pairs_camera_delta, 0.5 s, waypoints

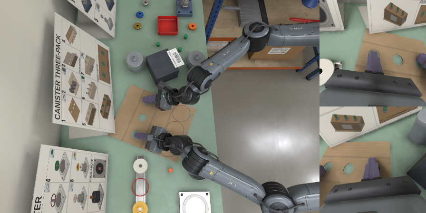R -59 -29 997, -82 6 57, 15 -94 32, 0. L -88 122 943, -78 -7 62, 32 -89 31, 0. Base. Camera 954, 3 -32 -95

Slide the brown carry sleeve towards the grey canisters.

R: position x=+0 y=+1 z=+0 grip=+5 | L: position x=+0 y=+1 z=+0
